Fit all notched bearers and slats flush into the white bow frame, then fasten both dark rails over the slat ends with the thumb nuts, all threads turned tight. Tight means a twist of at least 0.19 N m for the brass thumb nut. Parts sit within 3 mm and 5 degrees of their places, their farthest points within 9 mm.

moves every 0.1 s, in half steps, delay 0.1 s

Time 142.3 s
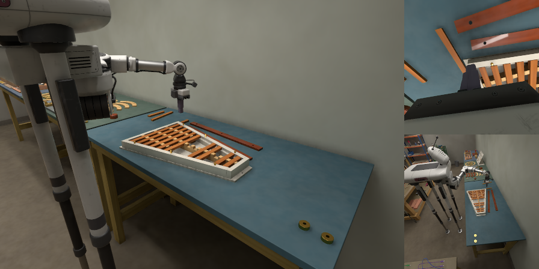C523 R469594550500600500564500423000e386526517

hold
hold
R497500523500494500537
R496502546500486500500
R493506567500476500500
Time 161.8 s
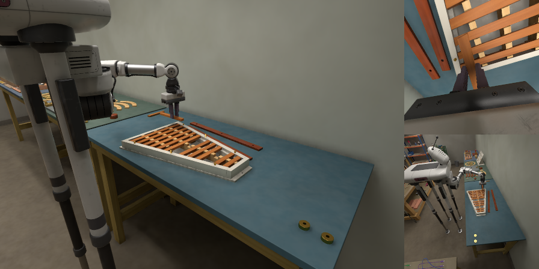C523 R464594525500600500417500444018e374532514

R527502407499574502500
R529500406498574499500
R529500406498574499500
R528500403500572500500
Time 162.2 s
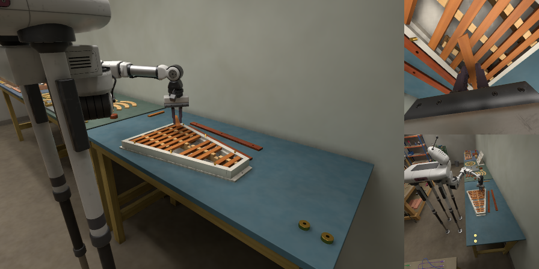C523 R470594506500600500400500494018e380533516

R529500401499572502500
R530502400499570502500e563510520
R530504400497568501500
R527508405498562499500
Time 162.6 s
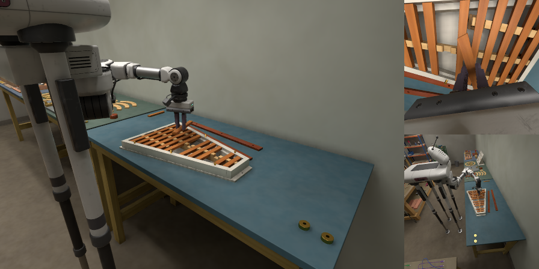C523 R476595486500600500410500543018e392534520

R525514415498552499500
R519528434500534500500
R513538455500518500500
R505536478
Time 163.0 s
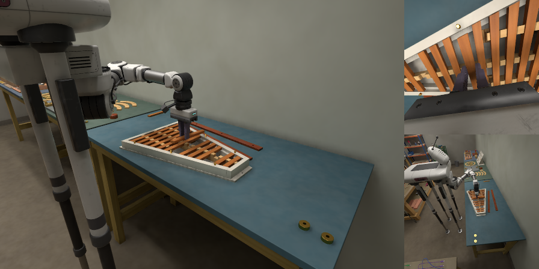C523 R480600472500600500425500566018e405536522

R501526492
R500514500
hold
R501500503500500500500
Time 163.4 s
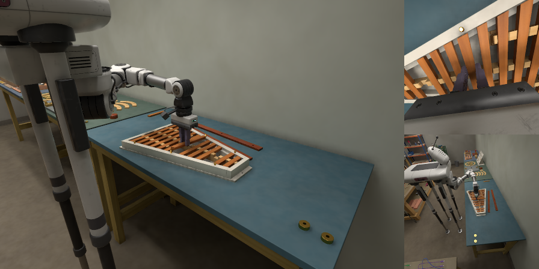C523 R480603471500600500425500566018e406538523

hold
R500500500
hold
R498502499
R498506499501502498500
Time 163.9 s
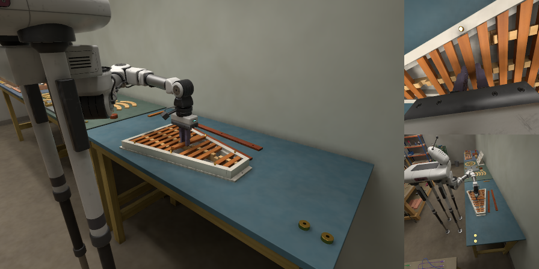C523 R480603471500600500425500566018e406538522

R500510500
R500514500
R500516500
R501516498
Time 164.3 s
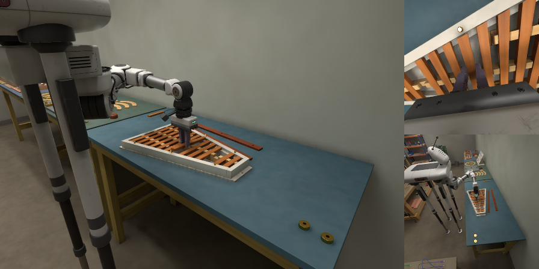C523 R480606471501600500426500567018e406539523

R501514498499500502500
R498514499
R498510499
hold
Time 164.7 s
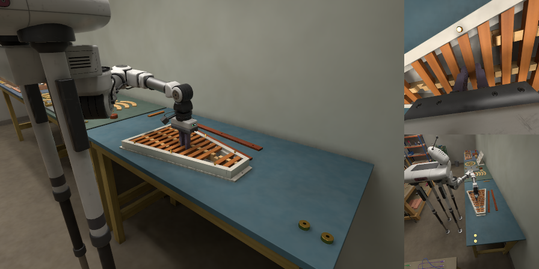C523 R480608471501600501426500567018e406540523

hold
R500504500497500501510
R500504500497500501506
hold
hold
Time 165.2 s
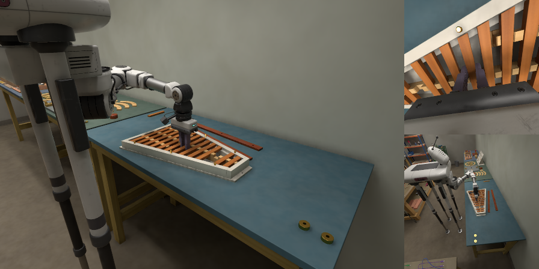C523 R480608471501600501426500567019e406540523

hold
hold
hold
hold
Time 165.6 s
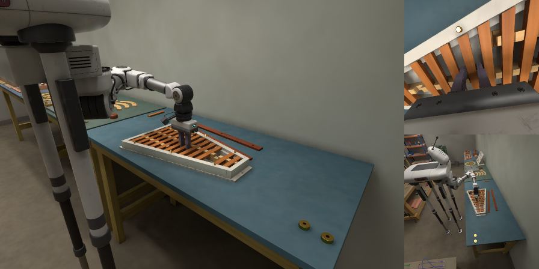C523 R480609471501600500426501567024e406541523

R499474502
R497448507500498500513
R484436532500486500500
R471442564500470500500
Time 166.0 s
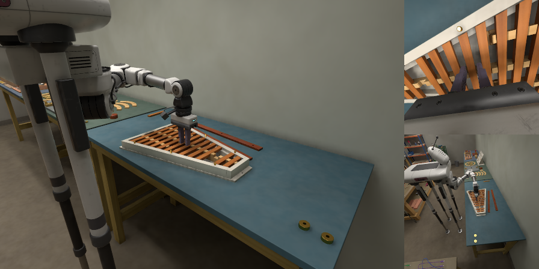C523 R479600473501600500423501564024e402536522

R459462591500454500500
R454482602500442500500
R452494608500434500500
R453498606502432501500e422502473
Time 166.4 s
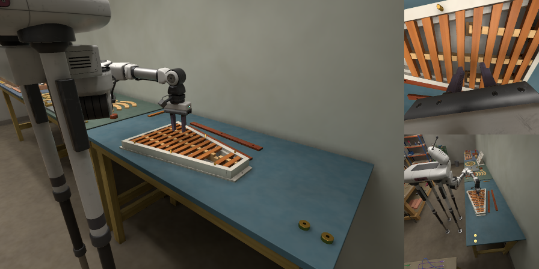C523 R470595493501600500405501531037e382534517

R453500604502430501500
R456500603500430500500
R456500603500428500500
R456500599500428500500
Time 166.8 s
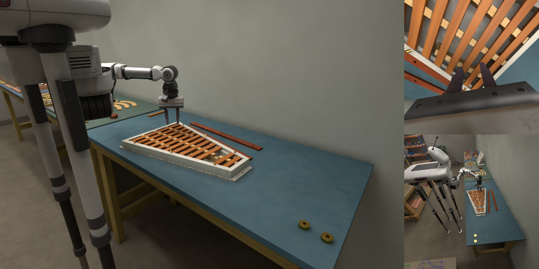C523 R460595514500600500402500481037e370534512

R457500597502428501500
R457500597502428501500
R458500598500426500500
R458498598500426500500
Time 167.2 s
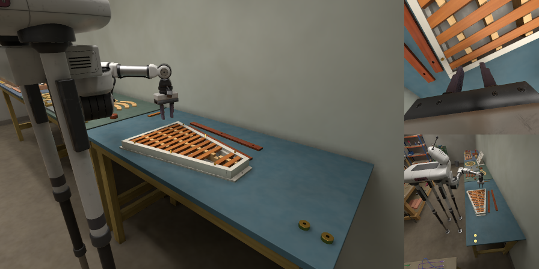C523 R451595534500600500425500434037e365533509

R458498598502428501500
R457500597502428501500
R457500597500426500500
R458500598501426498500
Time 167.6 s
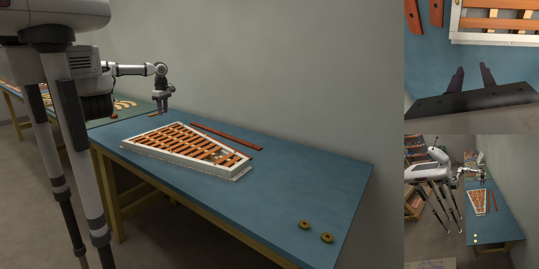C523 R442595554499600499468499405037e365533509

R458500598502428501500
R458498599502430501500
R457498601502430501500
R456500603503430499500
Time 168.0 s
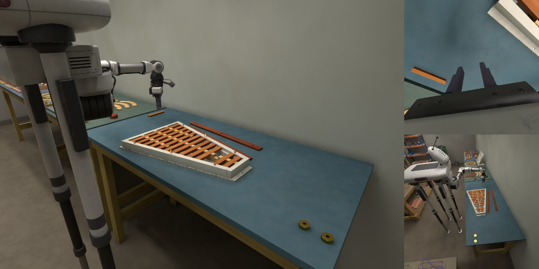C523 R433595575499600499519499402037e370533512

R456500603503432499500
R455500605500434500500
R456506603500438500500
R459514600502444501500
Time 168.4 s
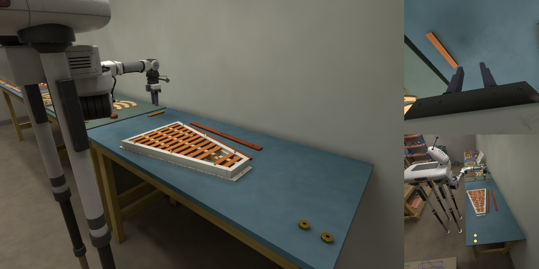C523 R424595596500600499562499421037e382536517

R466530579502460501500
R478544556502476501500
R489550530
R497544512502498501500
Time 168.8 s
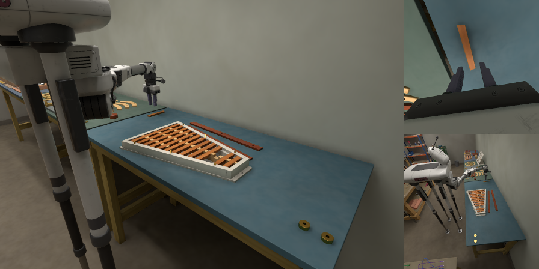C523 R418603608500600499577499436037e396542522

R501526503
hold
hold
hold
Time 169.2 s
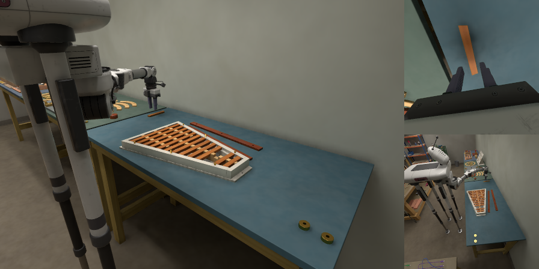C523 R419606609499600499577500436037e396544522

R500514500
R500528500
R500540500
R502540501
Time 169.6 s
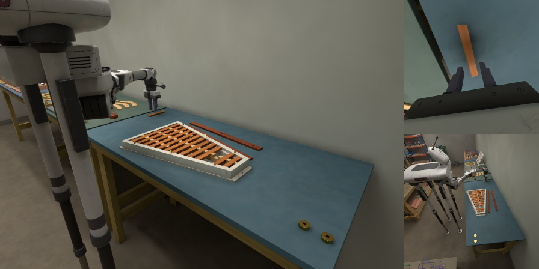C523 R418611609499600500577500436037e396546522

R503536499
R500526500
R500514500
hold
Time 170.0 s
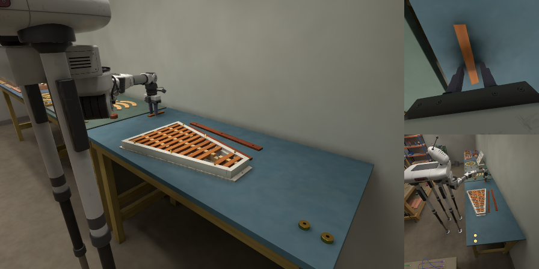C523 R419616609500600500577500436037e396549522

hold
R500500500500500500463
hold
hold
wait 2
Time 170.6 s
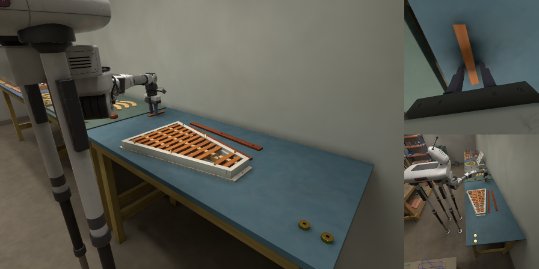C523 R419617609500600500577500436022e396549522

hold
hold
hold
R500480500
R500458500
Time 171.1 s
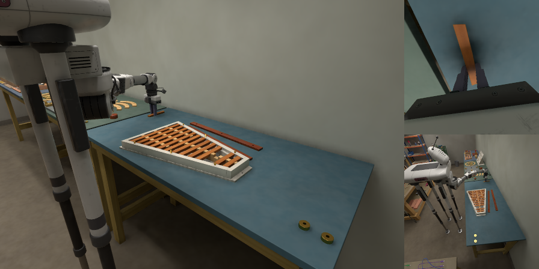C523 R419616609499600499577500436018e396548522

R501430498
R503416493
R519418467
R533430438
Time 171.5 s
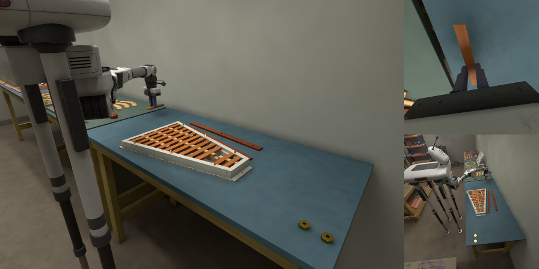C523 R420600606500600500577500436018e392540521

R547456411498502499500
R557478396
R564496386
R565502384
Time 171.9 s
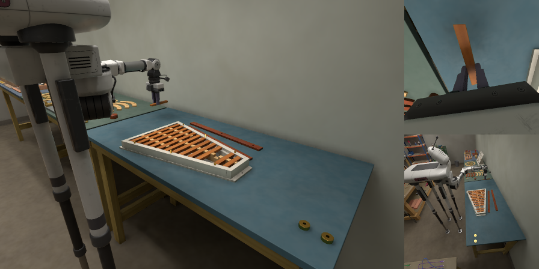C523 R431594586500600500576500435018e377533515

R563502383
R565502384500500500500e475492487
R565502384e484492491
R565502384
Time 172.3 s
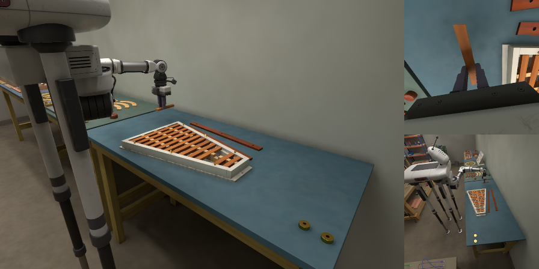C523 R444594563499600500576501435018e370530512

R565500384498502499500
R566500385
R566502385
R566502385
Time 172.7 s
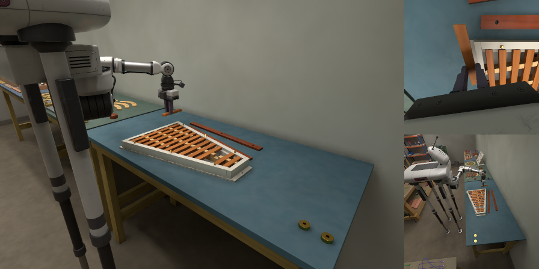C523 R457594539499600500576501435018e372526512

R564502386
R564500386
R564500386
R564500386
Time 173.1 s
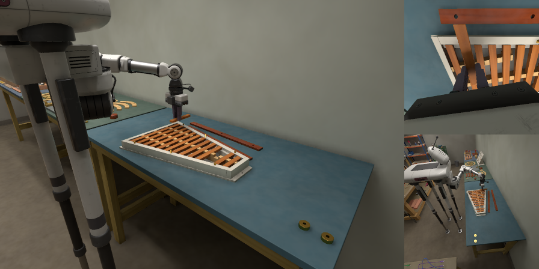C523 R470594516499600500576501435018e381523515

R562502385500502500500
R562500385
R564500386e593496516
R564500386
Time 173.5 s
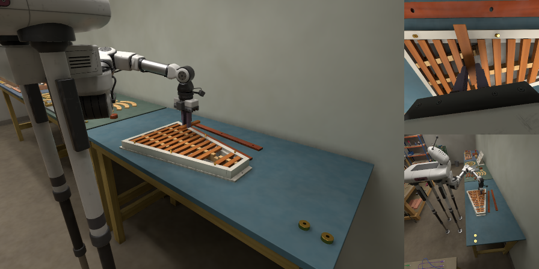C523 R483594492499600500575501434018e399520518

R564500386
R564498386498502499500
R564500386
R561502387
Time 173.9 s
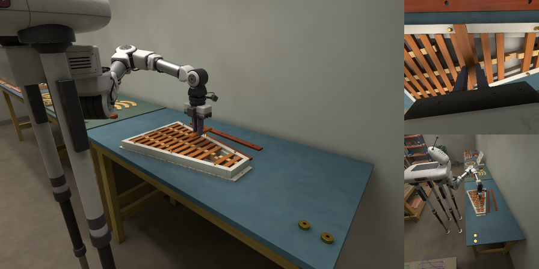C523 R496594469499600500575501433018e423519518

R555506395
R551514406
R540526432
R526538455
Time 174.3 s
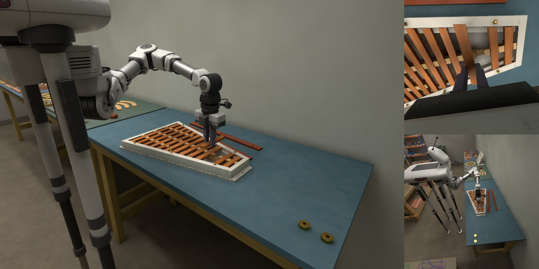C523 R507597450498600500575501433018e444519512

R513536479
R504528491
R500516500
hold
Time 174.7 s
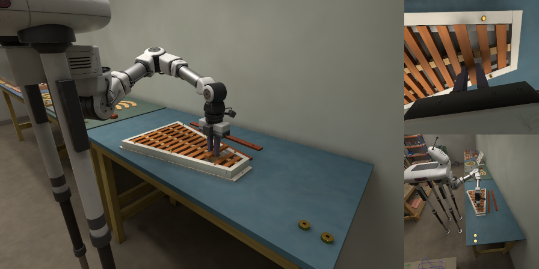C523 R508603447499600500575501433018e449521511

hold
R500500500
hold
R500502500
R500504500501500498500
R500510500
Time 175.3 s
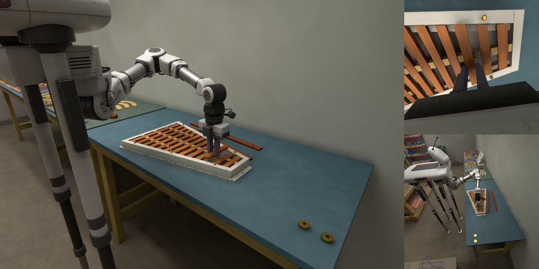C523 R508604447499600500575500433018e449522511

R500514500
R500516500
R500516500
R500514500
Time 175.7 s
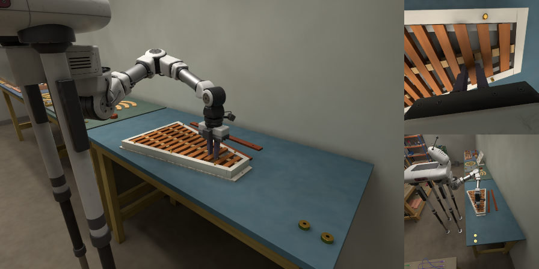C523 R508607447500600500575500433018e449523511

R500512500
R500508500
hold
hold
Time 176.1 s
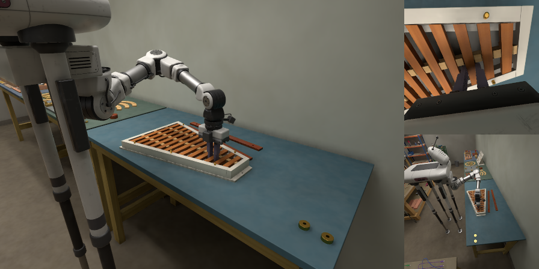C523 R508608447499600500575500433018e450524511

R500500500500500500510
R500500500500500500506
hold
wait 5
R500478500
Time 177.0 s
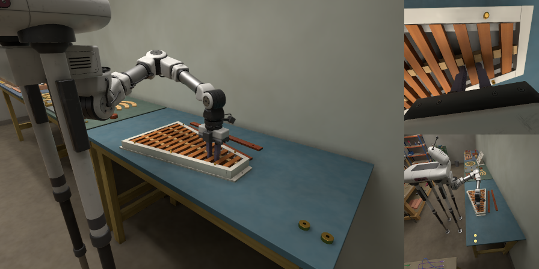C523 R508608447500600500575500433024e450524511

R500454504500502500521e486486503
R505440524500514500500
R511444546500530500500
R514460560500552500500
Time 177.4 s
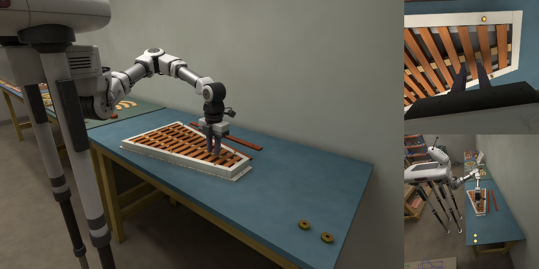C523 R509599450500600500570500429033e445521512

R514478565500566500500
R514490565500574500500
R516496564500576500500
R515500561500576500500
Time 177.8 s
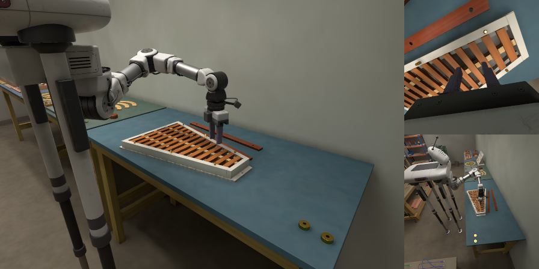C523 R512595463500600499531500405045e438524516

R514500560502576501500
R512500557502578501500
R514500558500578500500
R515502561500576500500
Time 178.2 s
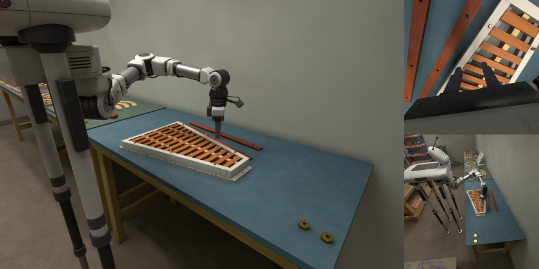C523 R515595475499600500477500403045e435528518

R515504563500576500500
R513506562500572500500
R512512559500564500500
R512526553500548500500
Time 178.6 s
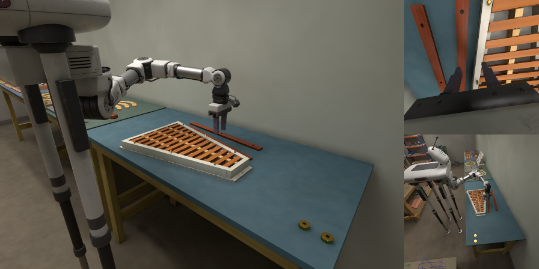C523 R517596488499600499432499427045e433533519

R510536543500530500500
R507540525500514500500
R502534510
R500522500
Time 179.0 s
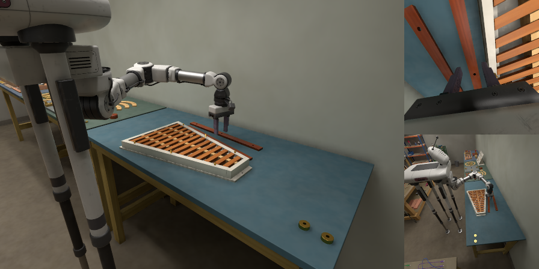C523 R519603496499600499419499441045e433537520

hold
hold
hold
R500516500503500499500
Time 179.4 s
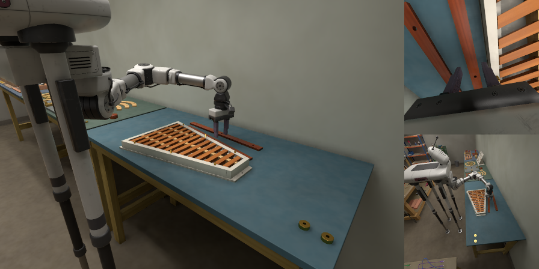C523 R519605496499600499419499441045e433538520

R501532498
R501544498
R502544501
R499540502
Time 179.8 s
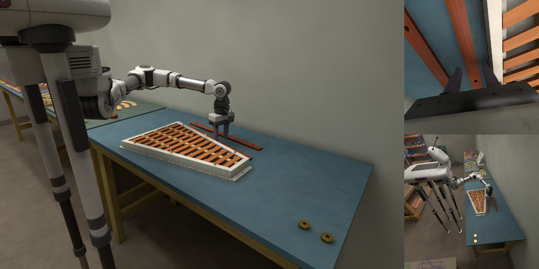C523 R519612495500600500419500441045e434541520

R500528500
R500514500
R500506500
hold
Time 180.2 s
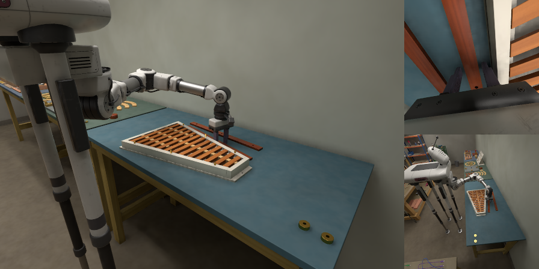C523 R519616495500600500419500441045e434543520

R500500500500500500460
R500500500500500500460
R500500500500500500460
hold
R500500500500500500469
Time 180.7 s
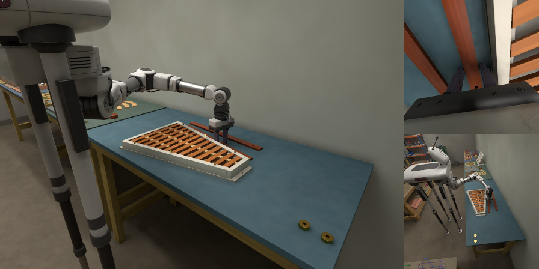C523 R519616495500600500419500441031e434543520

hold
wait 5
R500482500
R501460498
R501436498
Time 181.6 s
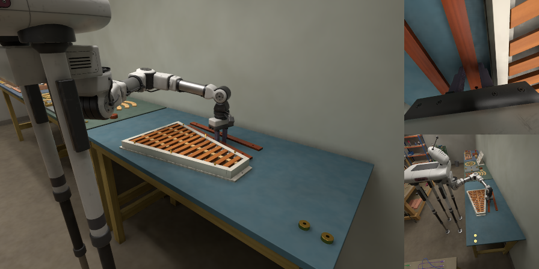C523 R519613495500600500419500441030e433541520

R496420494
R476418475500496500500
R452426449500490500500
R432452425500482500500e462472503
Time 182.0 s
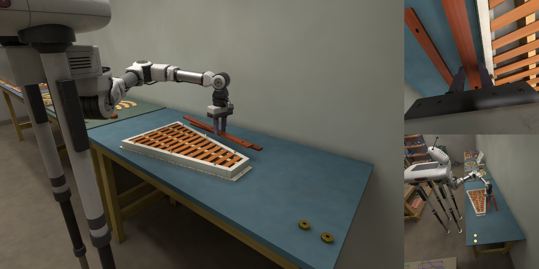C523 R515597490500600500421501438030e430533520

R423478415499476502500
R418496411499472502500
R417502410499470502500
R417502408499472502500
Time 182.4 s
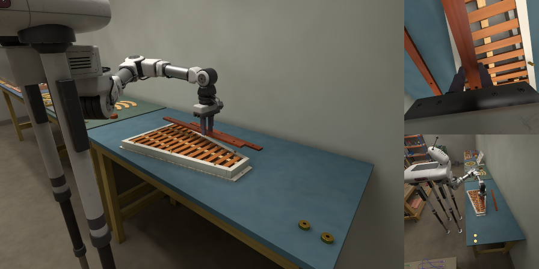C523 R499594472500600501434501425030e423529520

R421502410500472500500
R428506419500476500500
R437510429497480501500
R450514444497486501500
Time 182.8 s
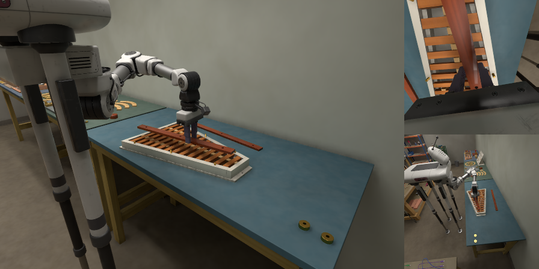C523 R484595456500600501448501415030e421525520

R462520456499492502500
R479522474500496500500
R489518489
R496510498
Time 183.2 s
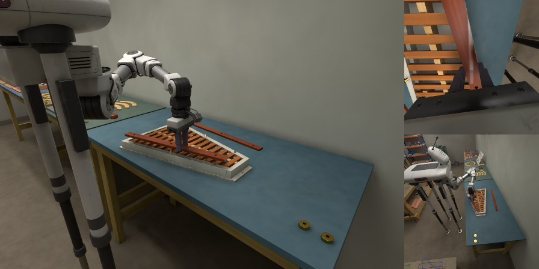C523 R478599450500600501451500413030e423525519

hold
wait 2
R500504500499500502500
R501506498
R501510498
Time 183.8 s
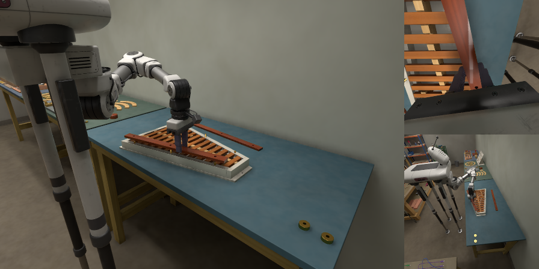C523 R478600450499600500451500413030e424526520

R500512500
R500518500
R500520500
R500520500
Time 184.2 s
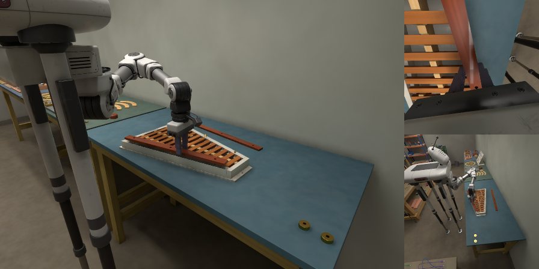C523 R478603449499600500451499413030e425527520

R500516500
hold
hold
hold
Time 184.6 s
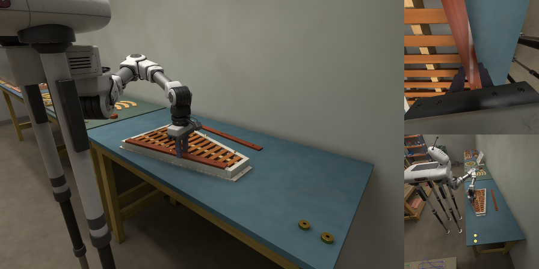C523 R478605449499600500451500413030e425528520

R500502500500500500510
hold
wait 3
R500500500
hold
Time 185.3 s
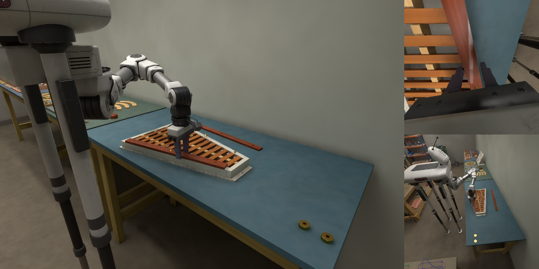C523 R478606449499600500451500413040e426528520

hold
R501476503500500500509
R505456509
R518448534500504500500e471488501
R535456561500506500500
